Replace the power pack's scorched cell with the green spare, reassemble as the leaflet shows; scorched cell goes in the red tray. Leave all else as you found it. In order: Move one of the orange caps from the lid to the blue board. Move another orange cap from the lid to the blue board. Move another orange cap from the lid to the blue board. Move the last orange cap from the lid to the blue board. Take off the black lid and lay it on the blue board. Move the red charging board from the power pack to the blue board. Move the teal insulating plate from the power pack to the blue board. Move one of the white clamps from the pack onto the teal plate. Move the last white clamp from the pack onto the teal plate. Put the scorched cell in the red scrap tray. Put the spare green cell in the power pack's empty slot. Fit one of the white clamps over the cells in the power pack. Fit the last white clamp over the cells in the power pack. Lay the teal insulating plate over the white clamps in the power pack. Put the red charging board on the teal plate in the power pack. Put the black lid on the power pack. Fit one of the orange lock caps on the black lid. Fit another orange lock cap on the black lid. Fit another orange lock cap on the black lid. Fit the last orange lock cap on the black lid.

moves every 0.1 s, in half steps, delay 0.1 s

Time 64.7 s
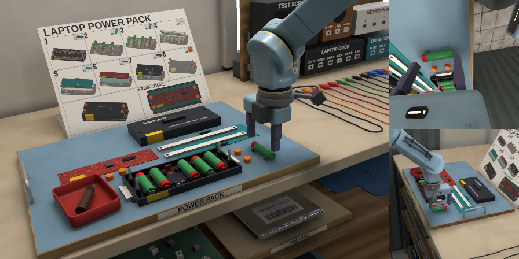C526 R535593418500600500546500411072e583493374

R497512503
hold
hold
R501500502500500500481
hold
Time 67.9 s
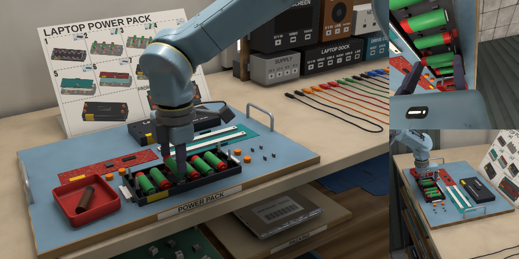C526 R489589399500600499545500411064e559502378

R502510499
R502514499
R501514502
R501512502
R500510500
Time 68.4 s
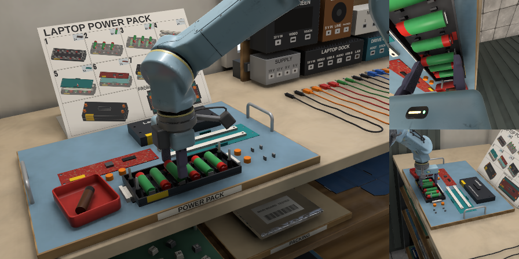C526 R489592399500600499545500411064e558503379

R500510500
R500508500502500499510
R500504500
hold
hold
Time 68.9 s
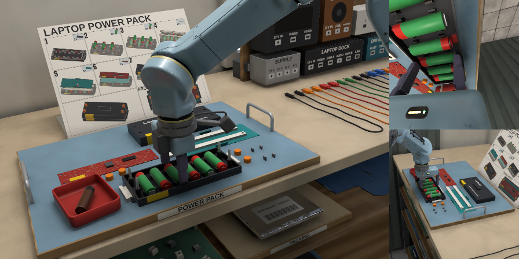C526 R489594399500600500545500411072e557504379

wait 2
R500490497
R502480499500500500460
R506478510500500500460
R512484529500500500460
R519490550500502500460
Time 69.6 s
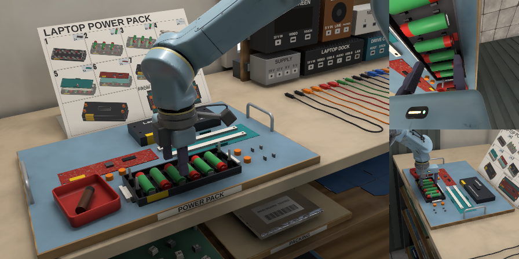C526 R490591400500600500545500411056e558503379

R525494566
R526498577
R528500582
R529502580
R529504580
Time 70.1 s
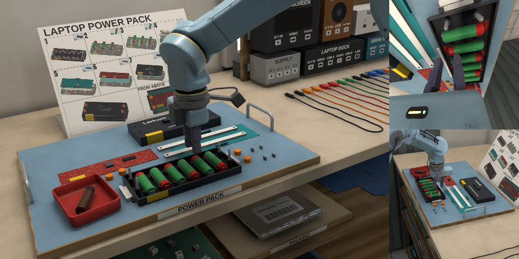C526 R497590419500600500544500410022e562504385

R528508576e503512529
R522512566e501512526
R515514545e499510524
R512516532e500508518
R506510513e499504508
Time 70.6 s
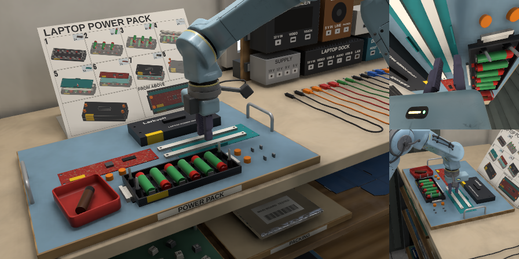C526 R503592436501600500544500410022e562507393

Re501502502
hold
R500500500
R500502500498498501500
R500514500
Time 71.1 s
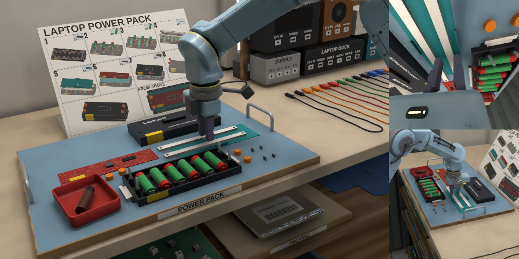C526 R503593437500600500544500410022e562507394

R500526500
R498522501
R498510504
R498504504
hold
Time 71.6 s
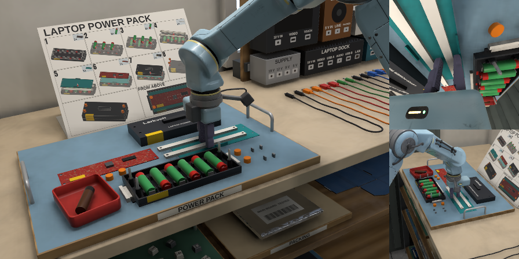C526 R503597438500600499545500411022e561509396

hold
R500500500500500500478
hold
hold
hold
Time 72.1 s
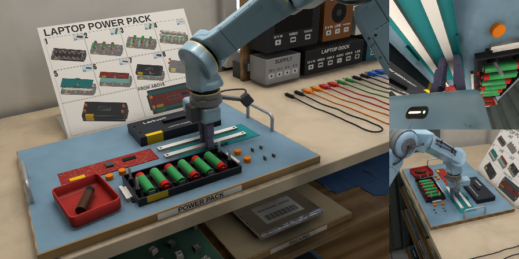C526 R503598438500600500545500411013e561509396

hold
hold
hold
hold
R500486500
R499472498
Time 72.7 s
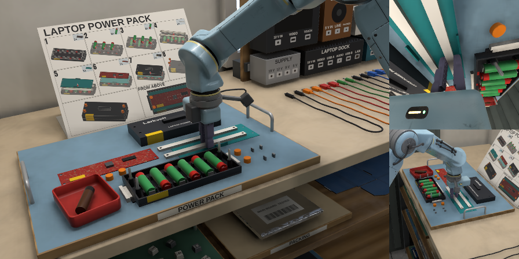C526 R503598438500600499545499411013e561509396

R494460484
R489458465
R482456439
R477460420
R471470407
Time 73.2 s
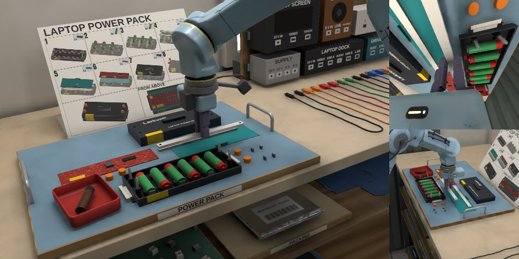C526 R501588431500600500545500411013e563505390

R471484404
R473496410
R475504421
R482508442
R489510462
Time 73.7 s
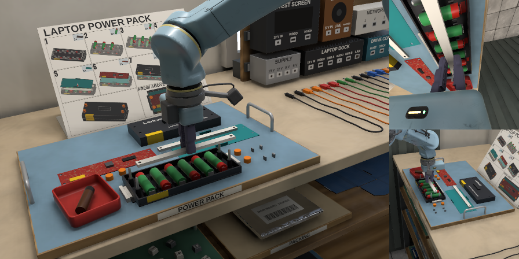C526 R493584405500600500545500411013e563501379

R494506481
hold
hold
hold
R501506502
R501512502
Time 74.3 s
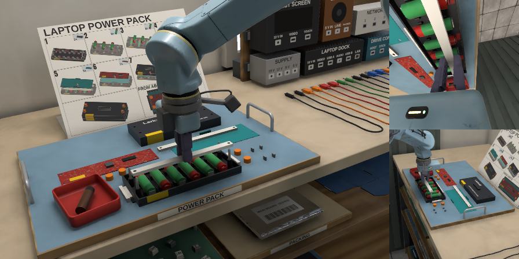C526 R492585401500600499545500411013e562501378

R501514502
R500514500
R500520500
R500526500
R500522500
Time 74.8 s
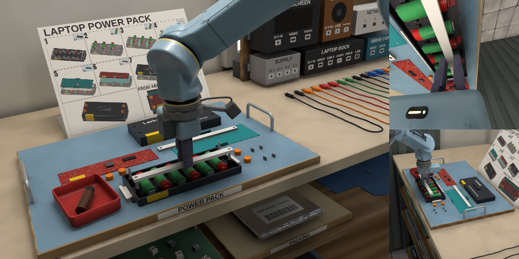C526 R492589402500600499545500411013e560502379

R500514500502500499510
R502508499502500499509
hold
hold
hold
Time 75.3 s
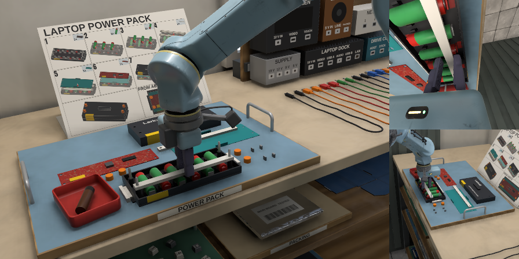C526 R492593402500600500545500411022e559503379

hold
R500488497
R502478499
R503480513
R506486535
R508492559
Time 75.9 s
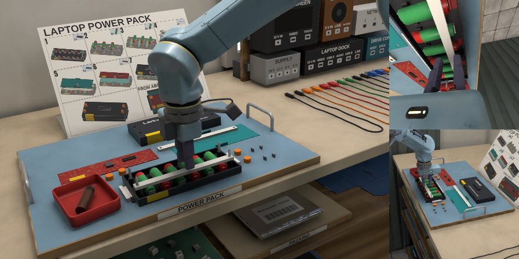C526 R493589403500600500545500411022e560502379

R512498576
R511504587
R513506592
R515510595
R515512592
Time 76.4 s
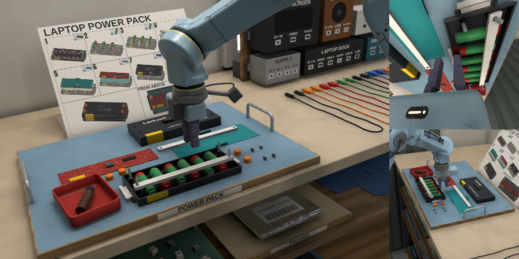C526 R496589425501600500545500411022e560505388

R513514586
R511514575
R510512555
R506510535
R501506517
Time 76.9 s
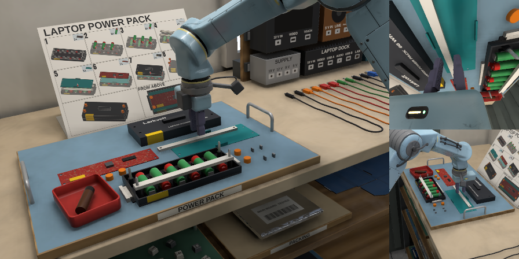C526 R499593445501600500545500411022e559512399

hold
hold
hold
hold
R500514497498500501500
R502526499
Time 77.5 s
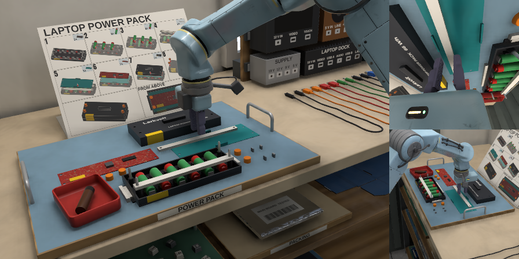C526 R499594446501600500545500411022e559513400

R500522503
R497512503
R497506503
hold
hold
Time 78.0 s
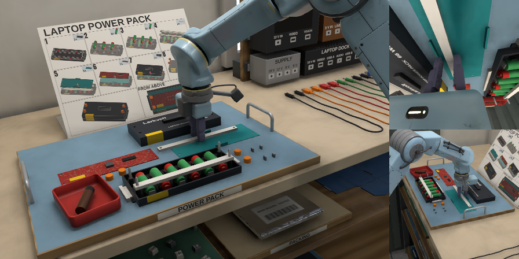C526 R499598446500600499545499411022e558514402

R500498500501500502478
hold
hold
hold
hold
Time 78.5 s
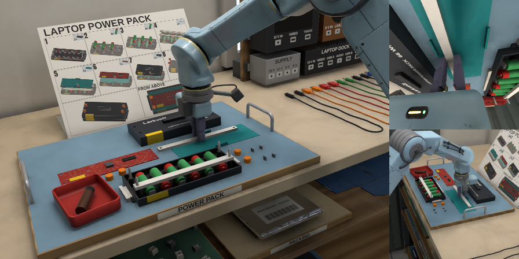C526 R499598446499600500545500411013e558514402

hold
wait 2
R500492500
R499482498
R495472485
R489468465
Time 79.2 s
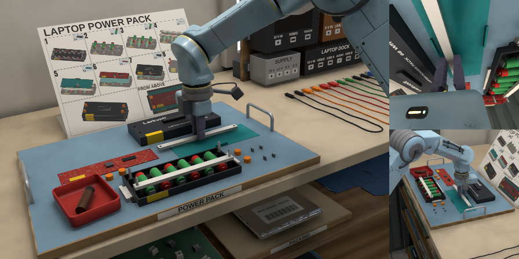C526 R499596446500600500545500411013e558513401

R481468440
R475468421
R470470410499500498500
R469474405
R473482413
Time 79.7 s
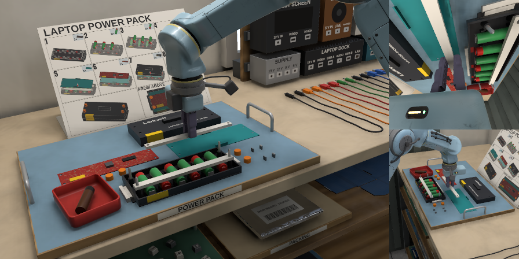C526 R493587429500600500545500411013e559508391

R477488420
R483498443
R489504465
R494504484
hold
